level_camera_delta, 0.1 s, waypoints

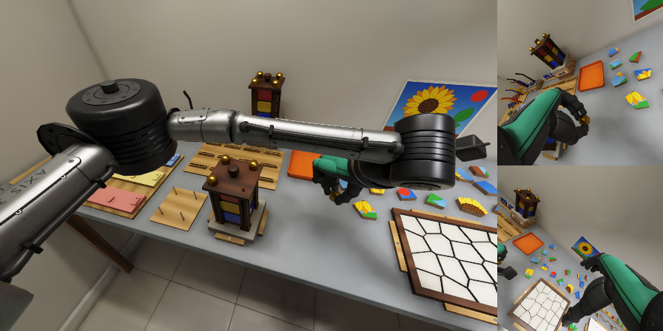R 410 43 188, 0 100 1, 16 -1 99, 96, tips 15 -12 123, 21 106 124, 4 106 125, -13 107 122, -28 104 102. L 172 328 262, 1 100 0, 18 0 -98, 14, tips 15 -32 124, 24 -62 125, 5 -59 125, -10 -41 57, -22 -41 52. Base. Head 9 33. Camera 460, -2 68 73, 100 3 0

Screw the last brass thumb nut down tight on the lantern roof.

R500500500499499500500 L462487508500474501487t501491498i499506498m500504498r500500500l500500499 B500501500
